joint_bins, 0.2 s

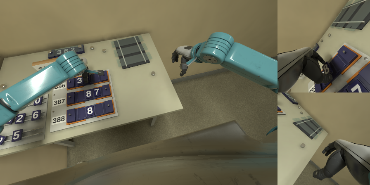R joints 27 59 -34 126 32 -73 49, 456 -289 98, 0 0 -100, 100 0 0, 66, tips 15 6 125, 21 87 125, 4 87 125. L joints 60 27 -72 95 19 -82 62, 552 140 48, 1 17 -98, -100 -1 -1, 26, tips 15 -18 124, 15 -74 126, 6 -43 71. Torso joints 300. Base. Camera 134 -16 556, 46 -12 -88, -25 -97 0

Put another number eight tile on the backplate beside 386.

128 128 128 128 128 128 128 176 128 128 128 128 128 128 128 128 128 127 128 128 128 127 128 128 57 128 128 128 128 128 128 128 128 128 128 128 128 128
